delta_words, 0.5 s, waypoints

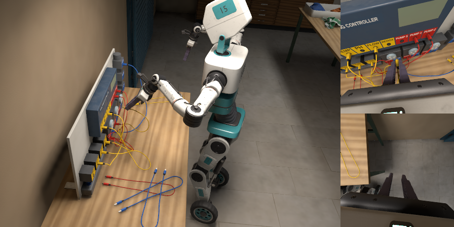R 179 1083 2198, -24 97 6, 26 0 97, 32. L -177 1017 1425, -64 76 12, 18 0 98, 12. Base. Camera 1274, 3 59 80, 100 -6 0

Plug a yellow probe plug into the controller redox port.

R right 0 L left 50 up 8 near 10 ccw 6 close 12
